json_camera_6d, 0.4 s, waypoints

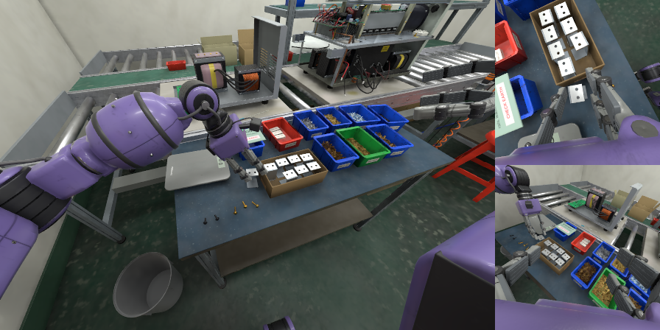R 355 -135 349, -68 -10 73, 64 -56 52, 128. L 15 4 515, 47 56 69, 14 72 -68, 44. Camera 472, 0 -68 -74
{"right": {"position": [0.355, -0.135, 0.349], "rotation": [-0.354, -0.823, -0.444, 0.643, -0.559, 0.523], "gripper": 0.128}, "left": {"position": [0.015, 0.004, 0.515], "rotation": [0.874, -0.410, -0.259, 0.137, 0.722, -0.678], "gripper": 0.044}}

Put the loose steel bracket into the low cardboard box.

{"right": {"position": [0.355, -0.135, 0.349], "rotation": [-0.354, -0.823, -0.445, 0.643, -0.559, 0.523], "gripper": 0.128}, "left": {"position": [0.021, 0.012, 0.532], "rotation": [0.877, -0.394, -0.274, 0.115, 0.727, -0.677], "gripper": 0.044}}
